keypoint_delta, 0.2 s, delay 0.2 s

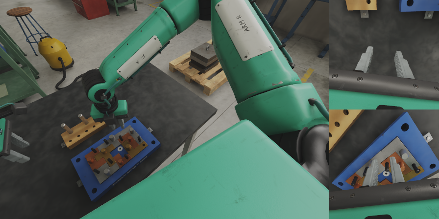R -182 472 282, -1 100 0, 98 1 18, 24. L -436 422 159, -1 100 0, 51 1 -86, 45. Base. Camera 570, 0 79 61, 100 0 0

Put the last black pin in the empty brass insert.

R480505587499501500499501500 L500500501 B500500500
